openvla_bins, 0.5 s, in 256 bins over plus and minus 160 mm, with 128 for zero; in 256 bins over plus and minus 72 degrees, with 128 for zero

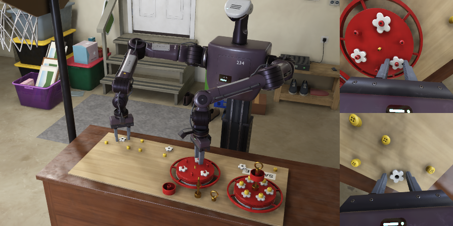R -236 125 1775, -1 89 46, -96 12 -25, 48. L 127 201 1552, -1 89 46, -31 -44 84, 34. Base. Camera 954, 1 -89 -46

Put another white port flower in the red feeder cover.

128 128 128 128 128 128 19 128 128 128 128 128 128 106 128 128 128
